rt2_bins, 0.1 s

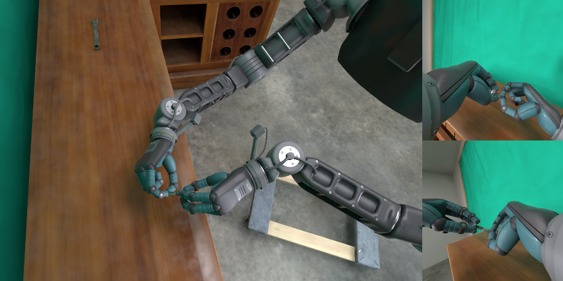R 735 -96 1055, 26 87 -42, 82 3 58, 0, tips 18 35 106, 20 50 107, 6 45 63, -10 43 56. L 698 -72 1086, 58 -59 -56, -81 -46 -36, 6, tips 15 -36 124, 24 -56 125, 7 -58 125, -10 -43 56. Base. Camera 827 66 1629, -40 -33 -85, -78 62 13

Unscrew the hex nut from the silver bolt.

0 128 128 128 128 128 128 255 128 128 128 128 128 128 128 128 128 128 128 128 128 128 128 105 154 150 255 128 128 128 128 128 128 128 128 128 128 128 129 128 128 128
